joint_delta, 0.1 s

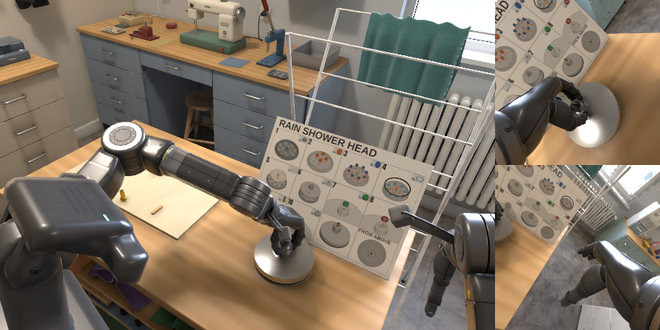R joints 108 49 -58 88 -101 96 -158, 557 -277 255, 0 0 -100, 97 24 0, 96, tips 15 -12 123, 21 106 124, 4 106 125, -13 107 122, -28 104 102. L joints 116 27 -104 99 70 -65 67, 567 46 61, 0 1 -100, -98 20 0, 29, tips 16 -24 124, 23 -68 125, 6 -69 125, -10 -40 63, -21 -39 56. Torso joints 193. Base. Camera 61 -323 748, 57 58 -58, 73 -68 3

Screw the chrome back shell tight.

R499500500500500500499500 L465549533473610612166485t499483496i499507498m500506498r500500499l501499499 B500500500
